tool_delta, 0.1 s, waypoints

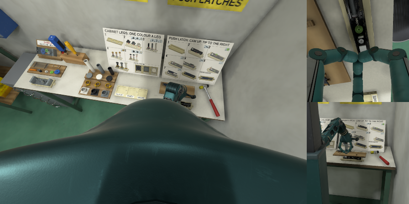R 158 728 309, 0 100 -1, -79 0 -61, 2, tips 0 -9 136, 8 5 136, -9 5 136. Camera 774, 0 93 37, 100 0 0

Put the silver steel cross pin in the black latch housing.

R501515509500499475498t500501500i498499498m501500499
